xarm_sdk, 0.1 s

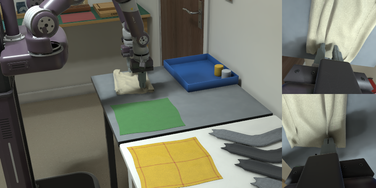R 457 -67 32, 0 5 -100, 100 -3 0, 2. L 459 113 38, 1 -4 -100, -100 2 -1, 23. Base. Camera 70 -1647 766, 21 88 -43, 97 -25 -5
right.set_servo_cartesian([457.5, -66.8, 31.6, 179.9, -3.1, 88.4])
right.set_gripper_position(16)
left.set_servo_cartesian([459.2, 113.3, 37.6, -179.2, -2.2, -91.3])
left.set_gripper_position(212)
base.move(0.0, 0.0, 0.0)

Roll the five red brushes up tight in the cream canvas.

right.set_servo_cartesian([457.5, -66.9, 31.7, 179.9, -3.1, 88.5])
right.set_gripper_position(6)
left.set_servo_cartesian([454.5, 113.7, 34.6, -179.3, -2.2, -91.3])
base.move(-0.1, 0.0, 0.0)
